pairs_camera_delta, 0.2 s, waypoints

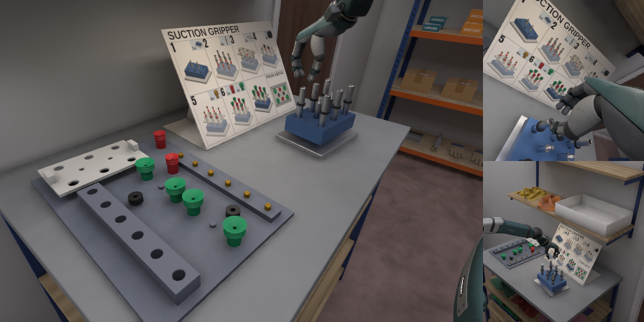R 158 -215 688, -5 84 54, -54 -48 69, 24, tips 15 27 124, 24 67 125, 7 67 126. Base. Camera 365, 5 -84 -54

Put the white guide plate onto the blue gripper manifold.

position x=+0 y=-7 z=-5 rotation rx=-0.1 ry=-0.2 rz=+0.0 thumb thumb_x=+0 thumb_y=+0 thumb_z=+0 index index_x=+0 index_y=+1 index_z=+0 middle middle_x=+0 middle_y=+0 middle_z=+0
